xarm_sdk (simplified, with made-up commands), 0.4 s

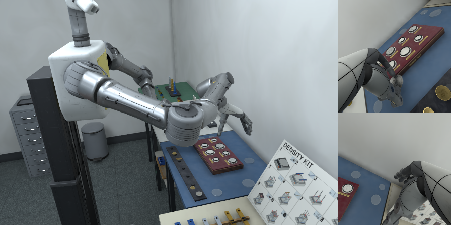R 647 -115 273, 0 0 -100, 100 0 0, 104, tips 9 -10 133, 25 112 135, 7 113 135, -11 113 131. L 479 185 74, 2 -2 -100, -100 6 -2, 17, tips 16 -28 123, 18 -74 124, 7 -49 68, -11 -46 60. Base. Camera 335 -1167 851, 4 91 -40, 100 -7 -6
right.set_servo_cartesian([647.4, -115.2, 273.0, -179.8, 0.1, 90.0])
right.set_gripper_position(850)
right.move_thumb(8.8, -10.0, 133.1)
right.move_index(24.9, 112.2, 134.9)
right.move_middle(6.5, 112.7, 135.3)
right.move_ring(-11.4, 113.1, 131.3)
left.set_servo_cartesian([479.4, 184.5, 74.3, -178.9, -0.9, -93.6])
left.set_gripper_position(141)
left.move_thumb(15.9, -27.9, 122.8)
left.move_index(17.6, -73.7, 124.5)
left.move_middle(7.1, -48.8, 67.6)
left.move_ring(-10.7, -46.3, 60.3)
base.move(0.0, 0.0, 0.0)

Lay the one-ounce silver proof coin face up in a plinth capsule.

right.set_servo_cartesian([646.8, -115.4, 273.4, -179.8, 0.0, 90.0])
left.set_servo_cartesian([560.1, 139.7, 67.3, -179.1, -0.4, -93.6])
left.set_gripper_position(19)
left.move_thumb(16.9, -46.8, 116.7)
left.move_index(20.7, -55.2, 116.5)
left.move_middle(7.1, -49.1, 68.3)
left.move_ring(-10.7, -46.4, 60.2)
base.move(-0.1, 0.0, 0.0)
